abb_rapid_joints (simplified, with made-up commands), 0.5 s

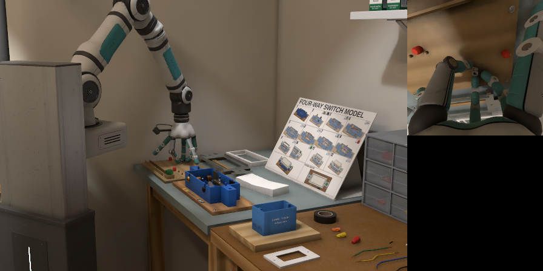R joints 6 38 110 0 32 5, 553 -52 17, 0 0 -100, 98 -20 0, 26, tips 0 -21 147, 113 -37 129, 12 17 147, -12 17 147, -113 -37 129. Torso joints 777. Base. Camera -1103 -1153 521, 84 51 -20, 52 -86 -1
MoveAbsJ [6.1,37.6,110.2,-0.2,32.2,5.4], v10, fine, tool0;
g_MoveTo 26.2;
Set_thumb [0.0,-21.3,146.6];
Set_index [113.2,-36.8,128.9];
Set_middle [12.3,16.8,146.6];
Set_ring [-12.1,17.3,147.0];
Set_little [-113.0,-36.6,129.0];
Set_torso [777.4];
Set_base [0.0,0.0,0.0];

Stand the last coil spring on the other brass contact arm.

MoveAbsJ [6.2,37.6,110.2,-0.2,32.2,5.4], v10, fine, tool0;
g_MoveTo 14.5;
Set_thumb [0.0,-14.9,146.6];
Set_index [113.4,-36.9,128.7];
Set_middle [8.6,11.8,146.7];
Set_ring [-8.0,11.2,146.6];
Set_little [-113.5,-37.1,128.5];
Set_base [-0.1,-0.1,0.0];
